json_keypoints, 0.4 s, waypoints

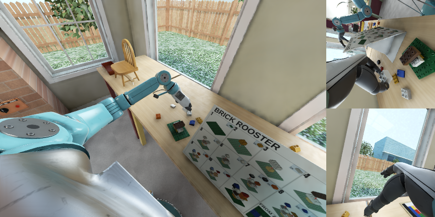R 571 -393 313, 70 1 -71, 51 -70 50, 96, tips 15 -12 123, 21 106 124, 4 106 125. L 587 195 141, 51 -13 -85, 25 97 0, 15, tips 15 -27 124, 15 -67 125, 6 -45 63. Base. Head 36 46. Camera 156 47 584, 56 41 -72, 59 -81 0
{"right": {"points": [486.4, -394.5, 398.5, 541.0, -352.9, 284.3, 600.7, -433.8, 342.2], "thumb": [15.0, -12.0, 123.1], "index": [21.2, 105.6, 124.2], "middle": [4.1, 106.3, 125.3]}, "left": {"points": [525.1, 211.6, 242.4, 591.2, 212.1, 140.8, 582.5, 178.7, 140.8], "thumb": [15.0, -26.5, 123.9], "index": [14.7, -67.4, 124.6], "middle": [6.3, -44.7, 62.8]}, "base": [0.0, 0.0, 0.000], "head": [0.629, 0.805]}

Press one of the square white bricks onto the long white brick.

{"right": {"points": [486.5, -394.7, 398.3, 541.2, -353.0, 284.1, 600.9, -433.9, 342.1]}, "left": {"points": [525.5, 211.4, 242.2, 589.7, 205.0, 140.5, 584.6, 185.6, 140.5], "thumb": [16.3, -44.3, 118.9], "index": [17.2, -50.7, 119.9], "middle": [6.3, -44.8, 62.8]}, "base": [8.8, -53.6, 0.141]}
